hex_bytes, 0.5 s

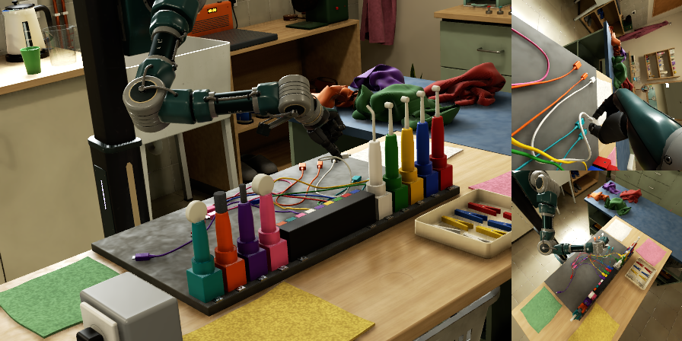R 137 615 1767, 53 85 -1, 3 0 100, 1, tips 15 37 124, 16 60 125, 7 46 63, -10 43 55, -22 42 50. Base. Camera 710, -3 34 94, 100 8 0

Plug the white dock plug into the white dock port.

84E5CE7FEA8E81EBCBFFF800800800800800800800800800800800800800800800800800800
